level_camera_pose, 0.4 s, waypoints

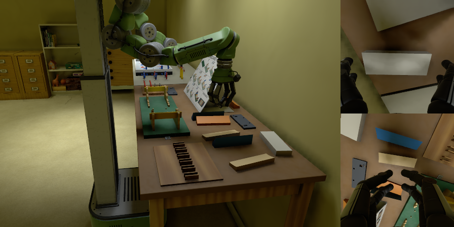R 213 331 942, 0 100 0, -88 0 -47, 17, tips 18 -17 146, 18 16 146, -18 17 147, -18 -17 147. L 248 441 1706, 0 100 0, -99 0 15, 126, tips 18 96 131, 18 -96 132, -18 -96 132, -18 96 132. Base. Camera 1259, 0 37 93, 100 0 0
R553583485500600500412500453017t500500500i500500500m500500500r500500500 L562610677500600500401500515126t500500500i500500500m500500500r500500500 B500500500

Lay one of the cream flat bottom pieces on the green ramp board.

Rt500501499m500499500 L562615677500600500401500514126i500499500m500499500r500501500
